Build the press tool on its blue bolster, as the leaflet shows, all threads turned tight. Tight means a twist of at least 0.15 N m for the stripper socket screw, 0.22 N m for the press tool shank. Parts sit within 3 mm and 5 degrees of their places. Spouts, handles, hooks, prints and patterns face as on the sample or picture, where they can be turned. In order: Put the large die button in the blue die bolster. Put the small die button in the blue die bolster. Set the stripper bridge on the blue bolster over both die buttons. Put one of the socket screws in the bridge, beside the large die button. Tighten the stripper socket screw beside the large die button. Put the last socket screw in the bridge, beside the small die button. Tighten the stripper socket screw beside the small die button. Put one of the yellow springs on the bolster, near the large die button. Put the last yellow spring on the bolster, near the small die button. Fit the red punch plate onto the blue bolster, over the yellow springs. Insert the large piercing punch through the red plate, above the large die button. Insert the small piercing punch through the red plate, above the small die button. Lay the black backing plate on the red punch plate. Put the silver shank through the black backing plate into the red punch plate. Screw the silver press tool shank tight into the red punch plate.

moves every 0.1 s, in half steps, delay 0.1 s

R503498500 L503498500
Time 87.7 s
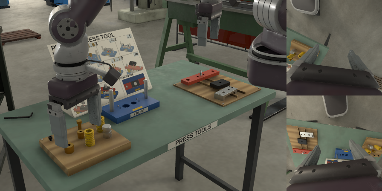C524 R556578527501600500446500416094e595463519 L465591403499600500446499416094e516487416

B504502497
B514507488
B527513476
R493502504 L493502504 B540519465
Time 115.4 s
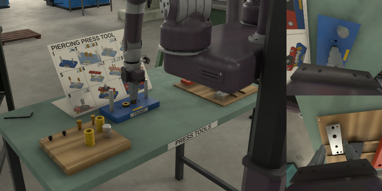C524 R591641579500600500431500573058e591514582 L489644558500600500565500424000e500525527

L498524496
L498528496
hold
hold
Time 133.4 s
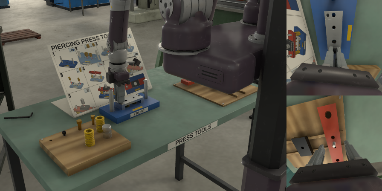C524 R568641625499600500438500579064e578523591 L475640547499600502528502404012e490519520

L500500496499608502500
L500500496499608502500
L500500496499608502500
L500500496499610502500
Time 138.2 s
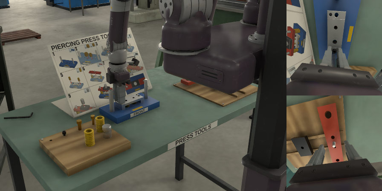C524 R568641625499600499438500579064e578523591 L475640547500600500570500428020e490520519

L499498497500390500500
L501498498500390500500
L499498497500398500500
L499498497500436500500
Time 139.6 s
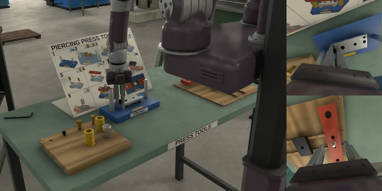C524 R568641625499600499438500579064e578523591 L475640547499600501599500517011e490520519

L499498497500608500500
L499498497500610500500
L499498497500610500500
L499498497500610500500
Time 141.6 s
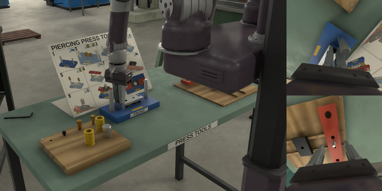C524 R568641625499600499438500579064e578523591 L475640547500600501426499567011e490521519

L499498497500608500500
L499498497502610501500
L499498497502610501500
L499498497502610501500
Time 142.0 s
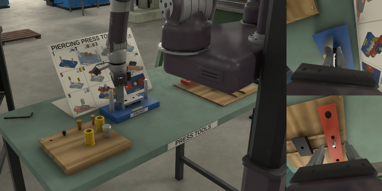C524 R568641625499600499438500579064e578523591 L475641547500600501498499600011e490521519

L499500497500608500500
L499500497500602500510
L499498497502564501508
hold
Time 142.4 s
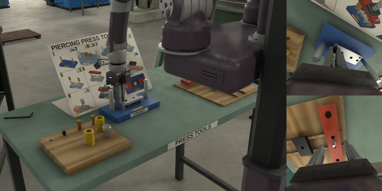C524 R568641625499600499438500579064e578523591 L475641547500600501567500574021e490521519

hold
L502500497500492500500
L502500497500456500500
L499498497500414500500
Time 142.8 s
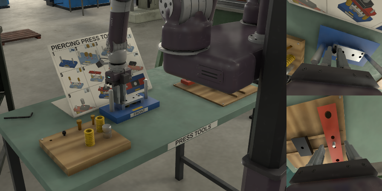C524 R568641625499600499438500579064e578523591 L475641547500600501566500575019e490521519

L499498497500394500500
L499498497500392500500
L501498498500390500500
L501498498500390500500
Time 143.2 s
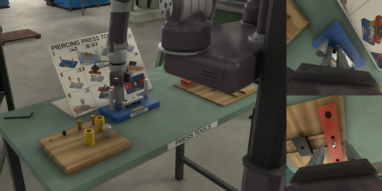C524 R568641625499600499438500579064e578523591 L475641547499600501495499600019e491521519

L499498497500390500500
L499498497501390498500
L499498497501390498500
L500500496500392500500
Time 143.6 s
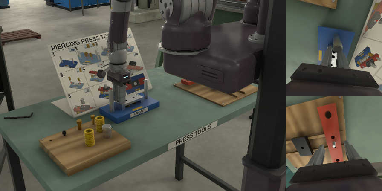C524 R568641625499600499438500579064e578523591 L475640547500600501423499564019e490521519

L500500496500392500500
L501498498500392500500
L501498498500390500500
L501498498500390500500
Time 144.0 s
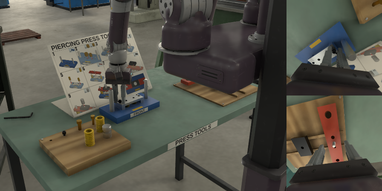C524 R568641625499600499438500579064e578523591 L475641547499600501401499489019e491521519

L499498497501390498500
L499498497501390498500
L499498497500390500500
L499498497500390500500
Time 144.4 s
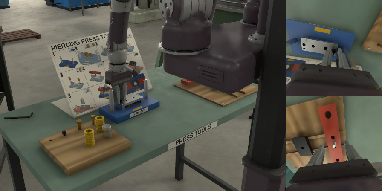C524 R568641625499600499438500579064e578523591 L475641547500600501440500420019e491521519

L501498498500390500500
L501498498500390500500
L499498497500390500500
L499498497502390501500
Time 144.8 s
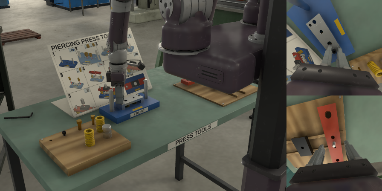C524 R568641625499600499438500579064e578523591 L475641547500600500517500401019e491521519

L499500497502390501500
L501500498501390498500
L499498497501390498500
L499498497500390500500
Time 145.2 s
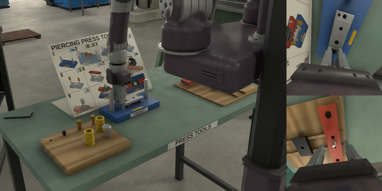C524 R568641625499600499438500579064e578523591 L475641547500600501583500444019e490521518

L499498497500390500500
L501498498500398500500
L501498498500436500500
L499498497500476500500
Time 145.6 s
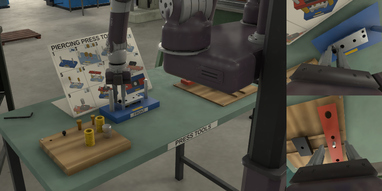C524 R568641625499600499438500579064e578523591 L475641547500600501599500516019e490521519

L499498497
L499498497500500500480
hold
hold
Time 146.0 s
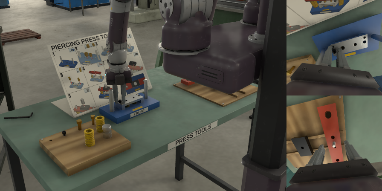C524 R568641625499600499438500579064e578523591 L475641547500600501598500521012e490521519

hold
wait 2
L499498497502546501500
L499498497502592501500
L499498497500608500500
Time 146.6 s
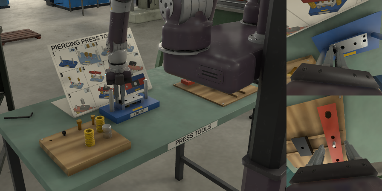C524 R568641625499600499438500579064e578523591 L475641547500600501600500498012e490521518

L499498497500608500500
L499498497500608500500
L499498497500610500500
L499498497502610501500
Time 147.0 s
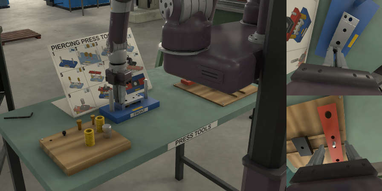C524 R568641625499600499438500579064e578523591 L475641547500600500568500427012e491521518

L499498497502610501500
L499500497500610500500
L499500497500610500500
L499500497500610500500
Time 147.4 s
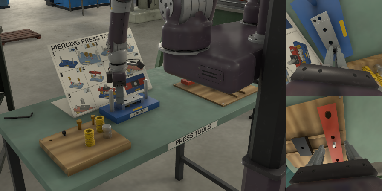C524 R568641625499600499438500579064e578523591 L475641547500600501493501400012e491521518

L499500497500608500500
L499500497502610501500
L499500497502608501500
L499500497500608500500
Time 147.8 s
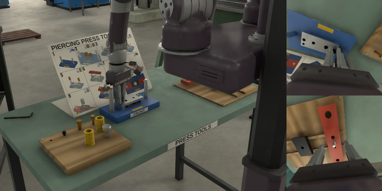C524 R568641625499600499438500579064e578523591 L475641547500600501423501437012e491521518

L499500497500610500500
L499500497502610501500
L499500497502608501500
L499500497500610500500
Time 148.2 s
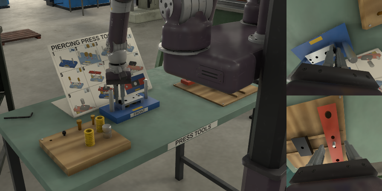C524 R568641625499600499438500579064e578523591 L475641547500600501401500512012e490521518

L501500498499610502500
L501500498501610503500
L501500498502610501500
L501500498500610500500
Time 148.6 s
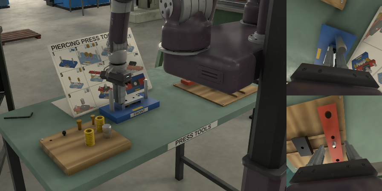C524 R568641625499600499438500579064e578523591 L475641547499600501441499580012e491522518

L501500498500610500500
L501500498500610500500
L499500497500608500500
L499500497500610500500
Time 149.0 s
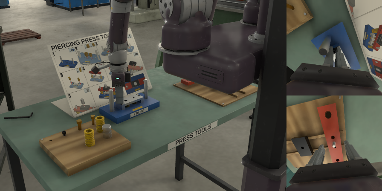C524 R568641625499600499438500579064e578523591 L475641547499600501518500598012e491522518

L499500497500602500510
L501500498500564500508
hold
L499498497500504500500
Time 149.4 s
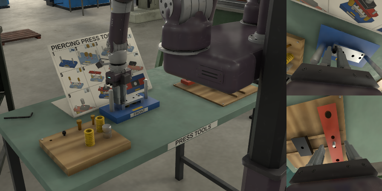C524 R568641625499600499438500579064e578523591 L475641547499600500570500572020e491522518

L499498497500492500500
L499498497501454498500
L499498497501414498500
L499498497500394500500
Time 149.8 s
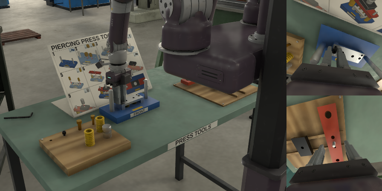C524 R568641625499600499438500579064e578523591 L475641547500600501552499586020e491522518

L501498498500392500500
L502498497500390500500
L500498496500390500500
L499498497500390500500
